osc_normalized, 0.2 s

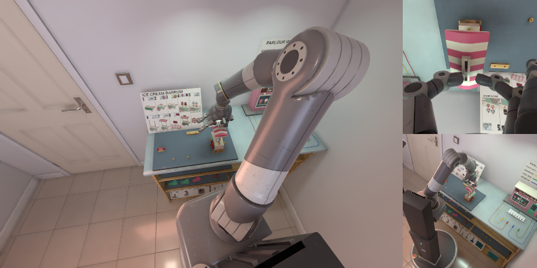R 524 -178 235, 19 -7 -98, 23 97 -2, 20, tips 0 -23 158, 30 110 168, 0 20 160, -30 111 168. Base. Head -21 52. Camera 10 129 882, 58 -23 -78, -36 -93 0

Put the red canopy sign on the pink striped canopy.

[0.071, 0.271, 0.009, 0.023, 0.017, -0.188, 0.74, 0.000, 0.000, 0.000, 0.000, 0.030, -0.027, 0.000, 0.000, 0.000, 0.000, 0.033, -0.027, 0.000, 0.000, 0.000, 0.000, 0.000]
